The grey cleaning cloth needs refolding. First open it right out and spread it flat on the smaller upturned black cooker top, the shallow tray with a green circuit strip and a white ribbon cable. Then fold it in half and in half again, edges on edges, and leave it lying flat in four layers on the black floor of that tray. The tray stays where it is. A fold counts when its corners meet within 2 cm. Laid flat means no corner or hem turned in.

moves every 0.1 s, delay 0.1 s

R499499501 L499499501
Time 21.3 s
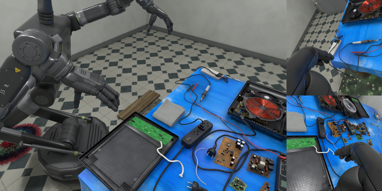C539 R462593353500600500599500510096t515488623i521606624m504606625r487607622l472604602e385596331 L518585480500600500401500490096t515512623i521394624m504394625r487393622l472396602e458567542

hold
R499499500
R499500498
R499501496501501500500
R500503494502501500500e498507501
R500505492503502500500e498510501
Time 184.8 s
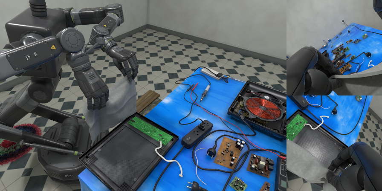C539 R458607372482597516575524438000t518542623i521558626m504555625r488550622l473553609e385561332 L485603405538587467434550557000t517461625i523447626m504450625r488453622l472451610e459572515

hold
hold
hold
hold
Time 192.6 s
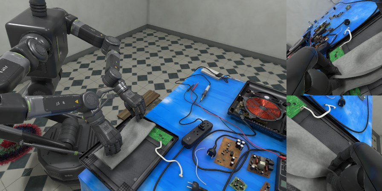C539 R468659362499600501578502437002t517541623i521559625m504557625r487555622l472557610e397573330 L491655399527594478427534560000t516461625i521445626m504447625r488449622l471446610e450614504

R497498502t498485502i500509500m500509501r500511500l500510500 L495497505500499500500t500516500i500485499m500486500
R497498502t499492501l501505500 L494497505t500509500i500492499m500492500r500493500l501494499
R497497503t500498500i500501500m500501500r500503500 L492497506t500503500
R497496503 L492497506i500501500
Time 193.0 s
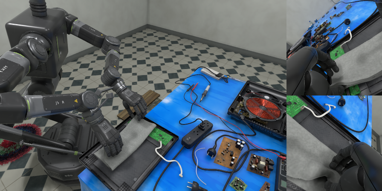C539 R467659363499600501578502437027t515525624i521568625m504568625r487567622l472569610e397573330 L490655401527594479427534559029t515475624i521431625m504432625r488432622l472430609e450614505

R497495503t500501500 L491496508
R498494503 L491495509
R499489502500499501500 L489492511
R500484502501498501500 L487489513e504496512
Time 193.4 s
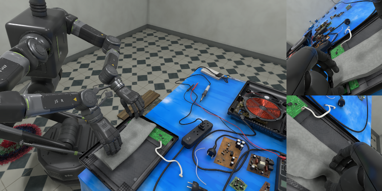C539 R467657364499600501578502437026t515526624i521567625m504567625r487568622l473569609e397572330 L486654404527594479427534559029t515475624i521432625m504432625r488431622l472430609e451615508

R500480502501497502500 L486485517e505494516
R501479502502497502500 L486482520e505493518
R504479502502497502500 L487477528500498501500e506492522
R507480501502496503500 L487472535501496502500
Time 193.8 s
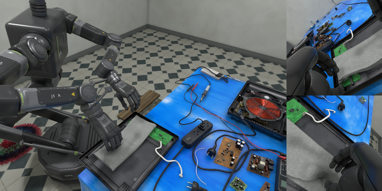C539 R467650364496600503580505440026t515526624i521567625m504567625r487568622l473569609e394568331 L482648410527594478427534559029t515475624i521432625m504432625r488431622l472430609e452613514

R509481501502495503500 L487467541502494503500
R510480500502494503500 L487464544502493503500
R509481500502494503500 L487464545502493503500e505482527
R510481500501495503500 L487464545502493503500e505480527
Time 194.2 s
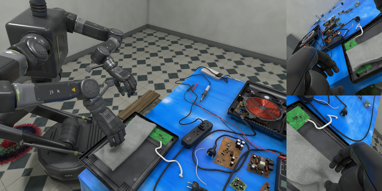C539 R470643364492600505583510445026t515526624i521567625m504567625r487568622l473569609e393566331 L477637425525595482421531553029t515475624i521432625m504432625r488431622l472430609e454609525

R510481500501495502500 L488464545503493503500e504479526
R510482501502495502500 L488466543503494503500e502481524
R506487501 L492476530502496502500
hold
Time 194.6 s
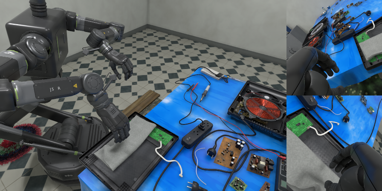C539 R474637364488599507586514451026t515526624i521567625m504567625r487568622l473569609e393567331 L473624441524596486416527548029t515475624i521432625m504432625r488431622l472429609e456602535

hold
R499499500
hold
R499496501 L499496501e498503497
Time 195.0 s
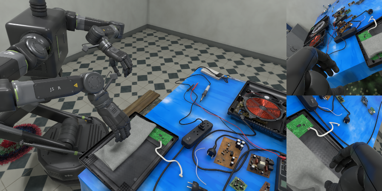C539 R475636364488599507586514452026t515526624i521567625m504567625r487568622l473569609e393567331 L472623443523596487416526547029t515475624i521432625m504432625r488431622l472429609e456601537

R499489501e498494499 L498489501e492509494
R499479501e498486499 L498479501e486510491
R498471500500500499500e497481499 L498471500e482506489
R498468500e497480498 L498467500500500499500e482500488
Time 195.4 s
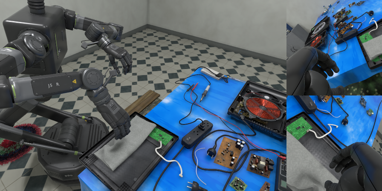C539 R475631364488599507586514452026t515526624i521567625m504567625r487568622l473569609e393565331 L472618443523596487416526547029t515475624i521432625m504432625r488431622l472429609e453603536

R499471501e498483498 L499472501e483496491
R500475501e500485499 L500476501e484493493
R500478501e500486499 L500479501e485492493
R500477501e500486499 L500477501e485492492
